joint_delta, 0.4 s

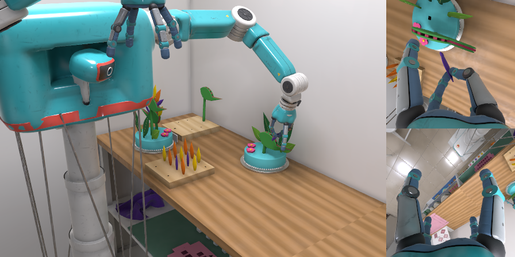R joints 105 18 -50 69 97 -115 -12, 419 21 604, 0 0 -100, 0 100 0, 126, tips 0 -73 123, 72 0 123, 0 72 123, -72 0 123. L joints -9 91 -31 87 -90 68 56, 185 663 186, -29 4 -96, 47 88 -11, 0, tips 0 5 122, 76 0 122, 0 -6 123, -76 0 122. Torso joints 680. Base. Camera 1100 -335 738, -77 52 -37, 57 82 -1

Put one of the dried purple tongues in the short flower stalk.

R502500500498501499499500t500500500 L652396461277465656617500t500485489i500500500m500523484r500500500 T498 B500500500
